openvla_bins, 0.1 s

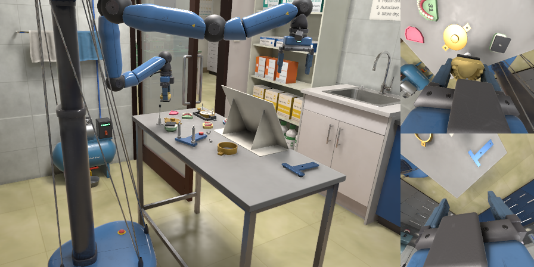R 354 -241 1280, -4 94 34, 100 5 -3, 94. L -197 -217 1966, 0 93 38, -9 38 -92, 68. Base. Camera 648, 4 -94 -34

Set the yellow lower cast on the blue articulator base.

128 128 128 128 128 128 255 138 136 113 127 160 140 158 128 128 128
